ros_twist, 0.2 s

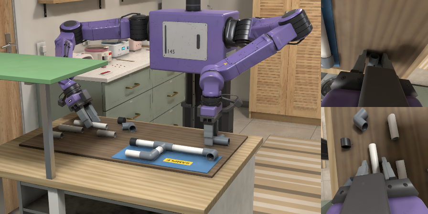R 485 -208 30, -5 57 -82, 100 8 0, 43. L 449 259 26, 0 0 -100, -99 -12 0, 46. Base. Camera 1968 907 595, -84 -47 -27, -48 88 -1

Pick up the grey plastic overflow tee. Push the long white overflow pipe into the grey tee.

right_twist: {linear: {x: 0.000, y: 0.000, z: -0.002}, angular: {x: 0.00, y: 0.00, z: 0.00}}
right_gripper: {position: 0.003}
left_twist: {linear: {x: 0.000, y: 0.000, z: 0.000}, angular: {x: 0.00, y: 0.00, z: 0.00}}
left_gripper: {position: 0.006}
cmd_vel: {linear: {x: 0.000, y: 0.000}, angular: {z: 0.00}}
